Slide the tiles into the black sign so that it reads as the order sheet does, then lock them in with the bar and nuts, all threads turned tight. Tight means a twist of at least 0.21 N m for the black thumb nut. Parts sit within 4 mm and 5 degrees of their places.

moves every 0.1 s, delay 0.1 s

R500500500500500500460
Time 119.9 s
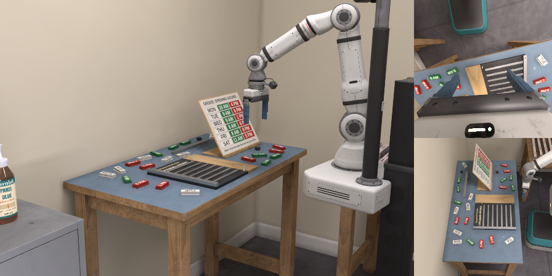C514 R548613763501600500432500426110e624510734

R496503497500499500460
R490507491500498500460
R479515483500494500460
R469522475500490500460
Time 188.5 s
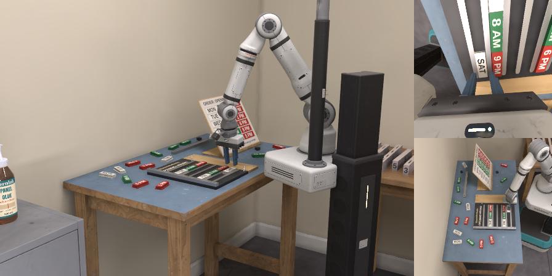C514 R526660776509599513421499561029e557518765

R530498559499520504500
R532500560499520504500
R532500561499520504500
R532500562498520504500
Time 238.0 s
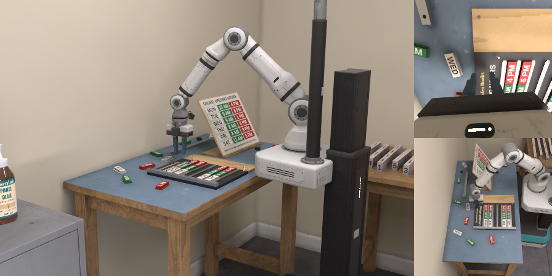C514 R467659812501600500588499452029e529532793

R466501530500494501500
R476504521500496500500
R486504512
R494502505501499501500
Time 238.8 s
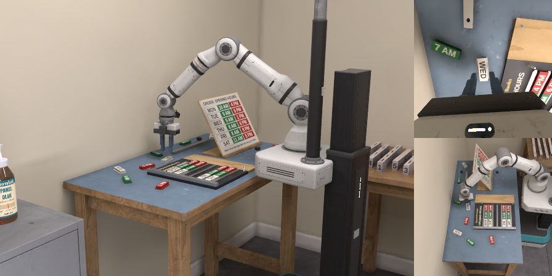C514 R454660824500600500591500459029e522543801

R500504500
R500508500
R500512500
R500514500
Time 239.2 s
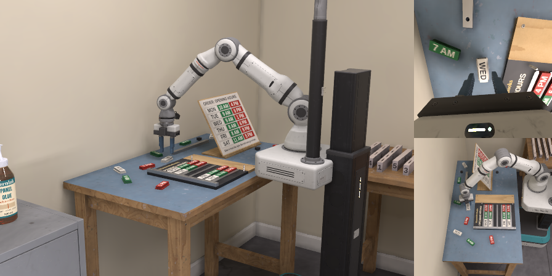C514 R454663824500600500591500459040e521544801

R500514500
R500513500
R500510500
R500506500
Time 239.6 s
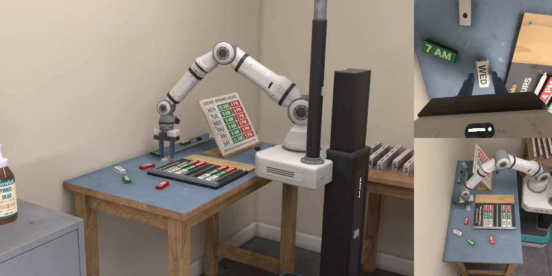C514 R454668824500600500591500459040e519547802

R501503500
hold
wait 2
R500500500500500500460
hold
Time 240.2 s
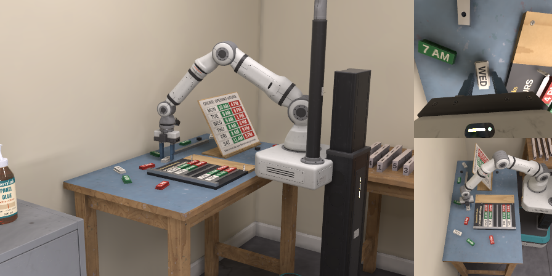C514 R454670824500600500591500459040e518548802

hold
hold
hold
hold
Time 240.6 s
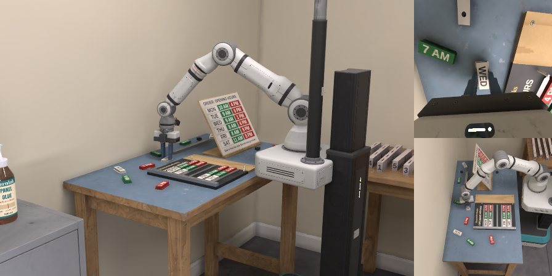C514 R454670824500600500591500459023e518548802

R500494500
R500485499
R503477499500509500500
R508473497500525500500
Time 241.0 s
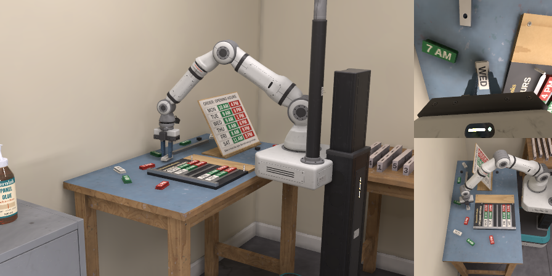C514 R454665824500600500590500456023e520545801

R516476495499538500500
R524482492499545500500
R530490491499547499500
R532496490500548499500
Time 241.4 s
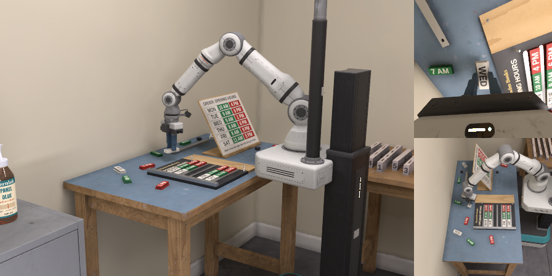C514 R461658822499600500557500418023e525538799

R533499489500548499500
R533499489500548500500
R533499489499548500500
R533500489499549500500
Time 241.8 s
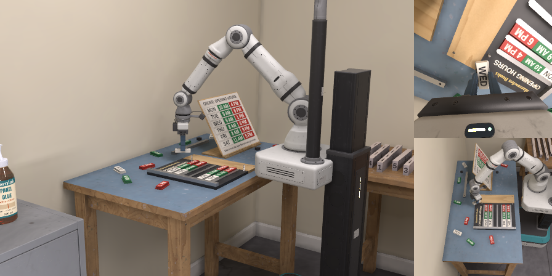C514 R476657817500600500486500401023e534529796

R533500489499549500500
R533499489500548499500
R533499489500548499500
R533500489500548500500
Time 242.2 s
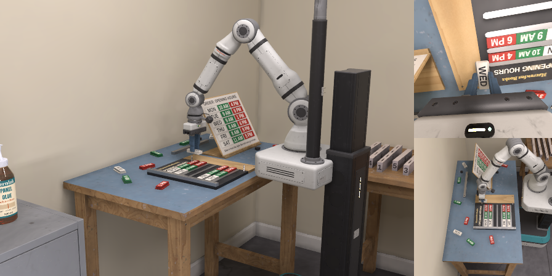C514 R489657812500600500427500432023e540523794

R533500489499548500500
R533499490499548500500
R532501490499548499500
R532504490500548500500
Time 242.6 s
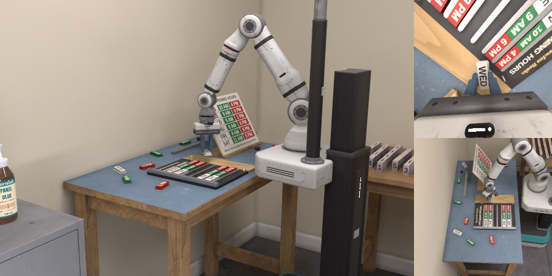C514 R502657808500600500400500492023e546519792

R528509490500545500500
R521514493500539500500
R512516496500531499500
R506514498500522499500
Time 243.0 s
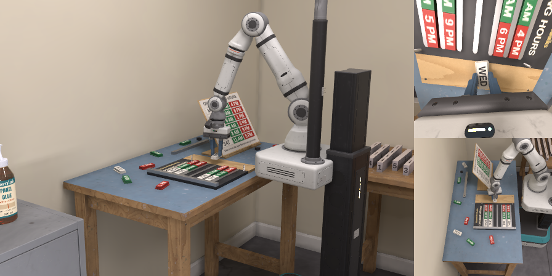C514 R511662804500600500411500546023e546519792

R502508499500514500500
hold
R500501500
hold
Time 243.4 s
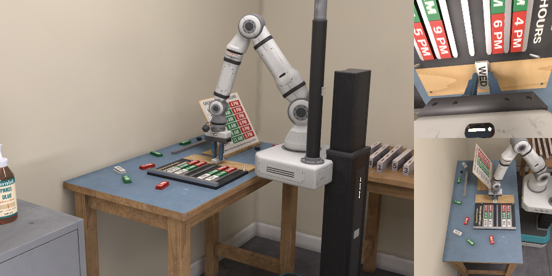C514 R512665804500600500417500556023e544520793

hold
R500503499
R500506499500500499500
R499507498
R498505496
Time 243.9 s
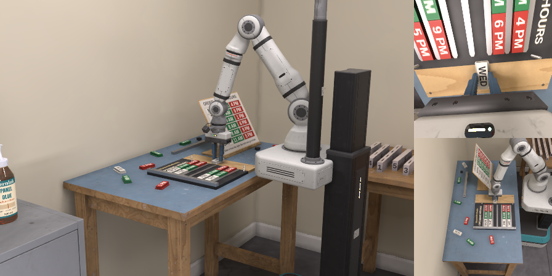C514 R512666804501600500417501556023e542521793

R497503495
R496502493
R494502491
R493502489
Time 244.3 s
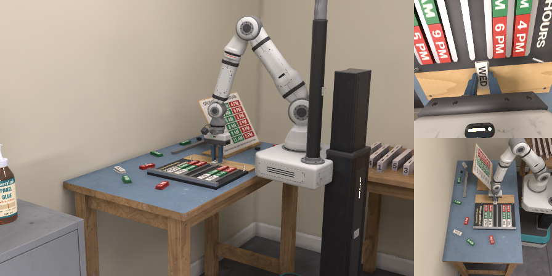C514 R510667802501600500417501556023e541522791

R491502486
R489501483
R487501481499500501500
R487501480
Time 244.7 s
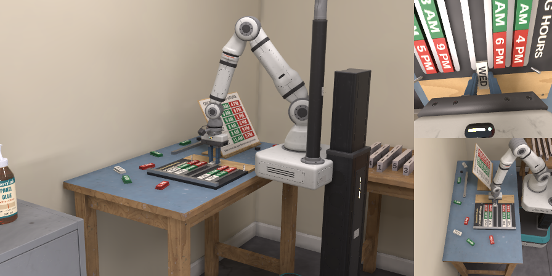C514 R507667797501600500417501556023e540522789

R488500481
R488500482
R490500484
R492500487
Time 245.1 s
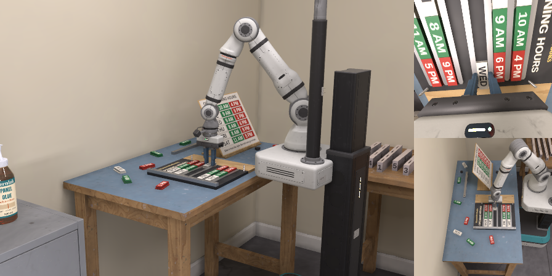C514 R501667789501600500417501556023e537523783

R495500492
hold
hold
hold
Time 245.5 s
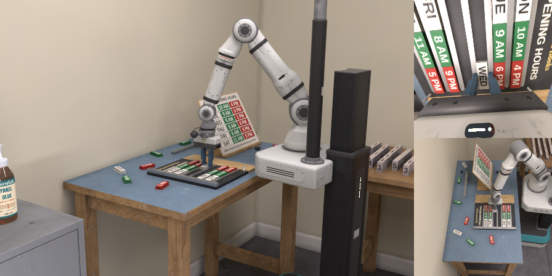C514 R500667786500600500417501556023e537523782

R500501500500500500510
R500501500500500500506
hold
hold
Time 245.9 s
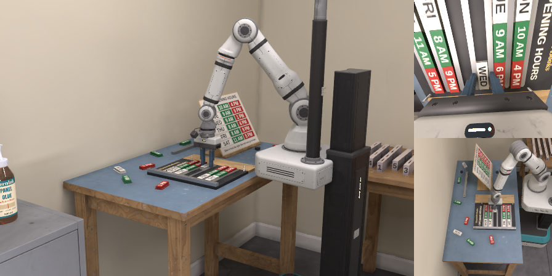C514 R500667786501600499417501556031e537523782

R500494500
R499486500
R489481495500497500500
R472482487500491500500
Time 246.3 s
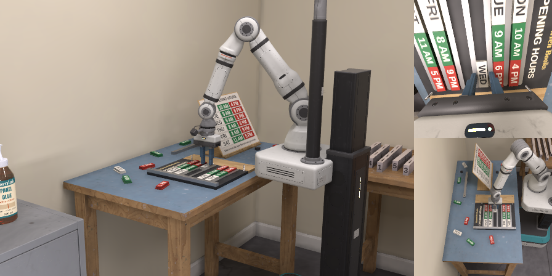C514 R499664786500600499417501556029e539522782

R454488479500485500500
R445494475500482500500
R442498473500481500500
R441500473500481500500
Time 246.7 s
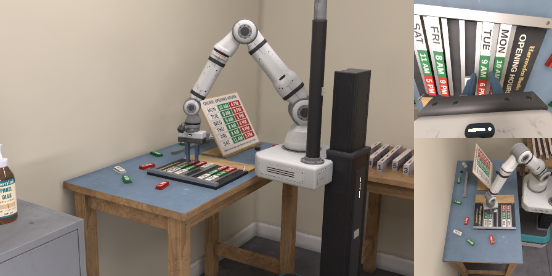C514 R478659777501600500406501535029e533526776

R441501473500481501500
R440500473499481501500
R441500473499481501500
R441500473500481501500
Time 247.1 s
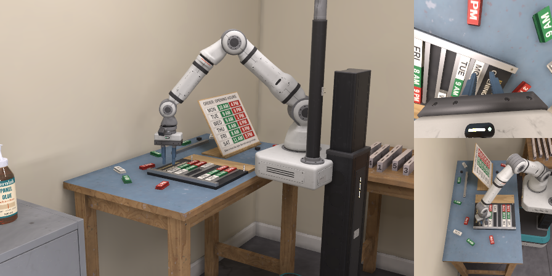C514 R454659766501600499400501509029e521538770

R441500473500481501500
R441500473500481501500
R446501475500482501500
R453502478500484501500
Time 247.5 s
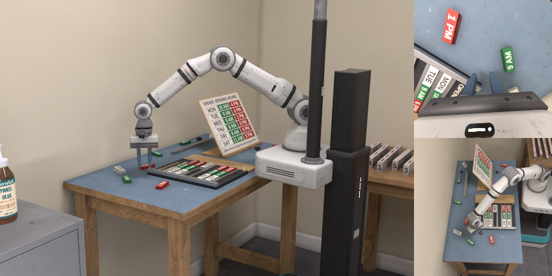C514 R430659756501600500402501482029e510554765

R464502483500488501500
R474503489500492501500
R485503494500495501500
hold
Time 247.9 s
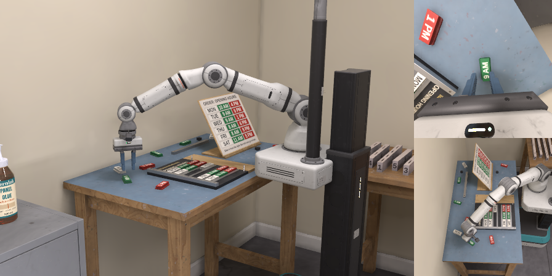C514 R419660751500600500405500470029e505566763

R499500499
R500499500500500500500
hold
hold
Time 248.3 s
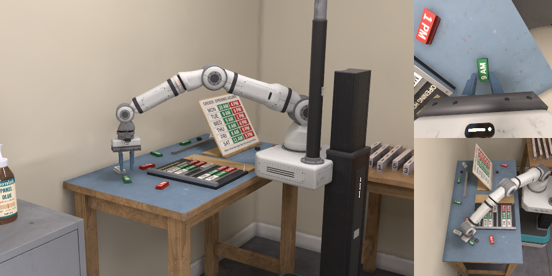C514 R418660751500600500405500469029e504568762

R500504501500500500511
R499508501
R499513502
R499514502
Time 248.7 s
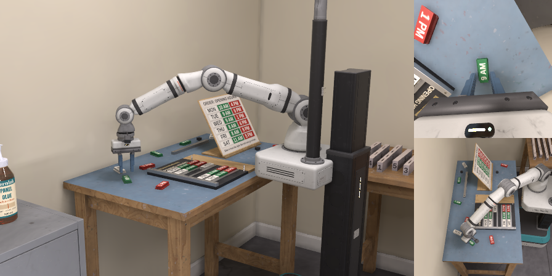C514 R418663751500600500405500469040e503570762

R500514501
R500513500
R500510500
R500506500
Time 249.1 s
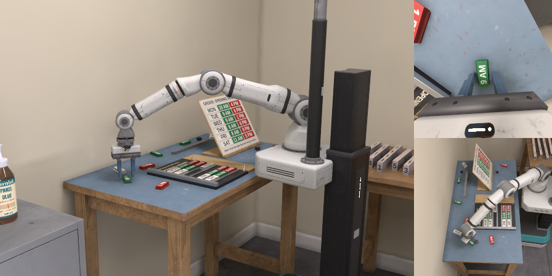C514 R418669752500600500405500469040e502573762

R500503500
hold
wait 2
R501500500500500500460
hold
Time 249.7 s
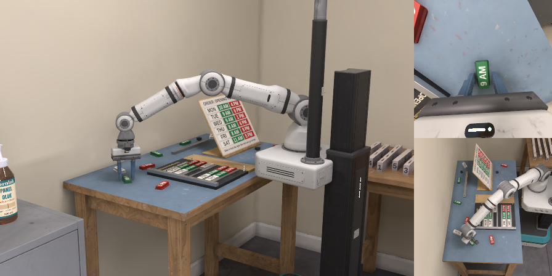C514 R418670752500600500405500469040e502574762

hold
hold
hold
hold
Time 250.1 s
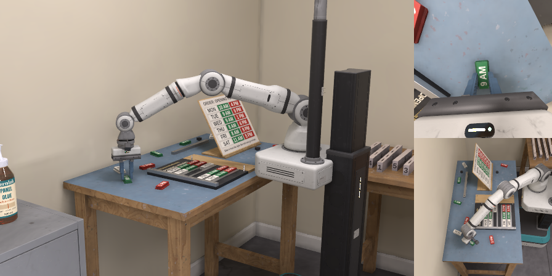C514 R418670752500600500405500469023e502573762

R500495500
R500486500
R507476504500494500500
R520470511500483500500
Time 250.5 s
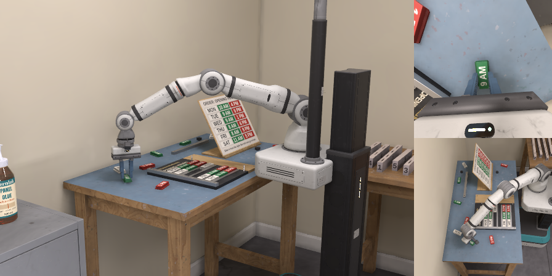C514 R418668752500600500405500469023e502572762

R535472520500473500500
R547482527500467500500
R553492532500464499500
R555498533500464499500
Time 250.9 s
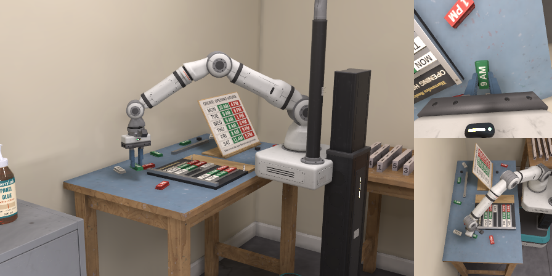C514 R433658760499600500424499435023e513548768

R556499533501464499500
R556499532501464500500
R556499532501463500500
R556500532500464499500
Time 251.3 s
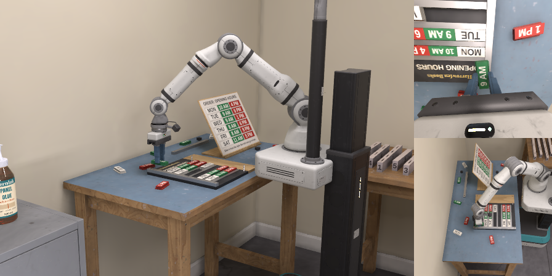C514 R456657773499600500465500406023e525533774

R556500533501464499500
R555499533501464500500
R555499533501463500500
R556500532500464499500
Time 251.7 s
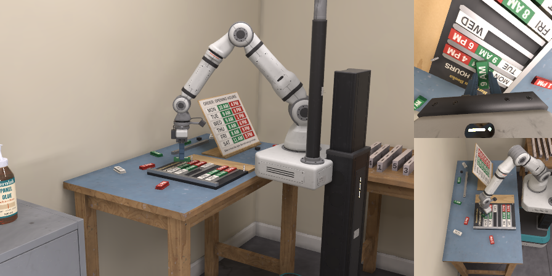C514 R478657785499600500515500401023e536524781

R556501532501464499500
R555501532501464499500
R550505530501466500500
R542511525500471500500
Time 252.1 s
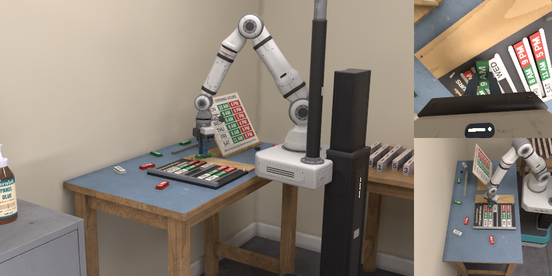C514 R501658798500600500561500421023e546518788

R530516518501477499500
R517517510501484499500
R507513504501490500500
R502506501500496500500
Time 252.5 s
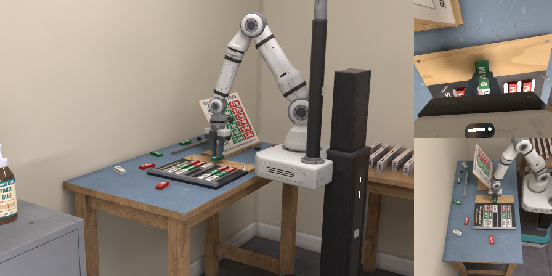C514 R511663804500600500580500440023e546519792

hold
hold
hold
R500503500
R499506499501500499500
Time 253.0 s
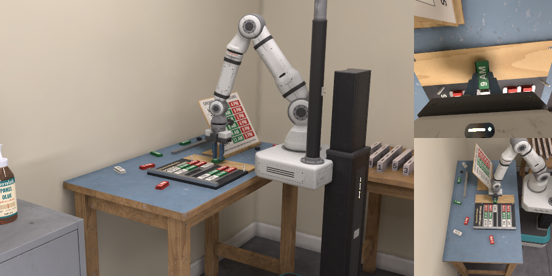C514 R512664804500600500582500443023e545520793

R498507498
R497505497
R497503495
R496502494
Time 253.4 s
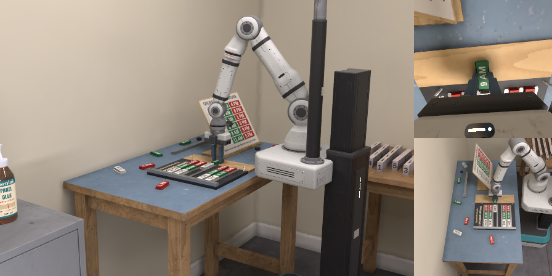C514 R511667803501600501582499443023e542521792

R494502491
R493502489
R491502486
R489502483
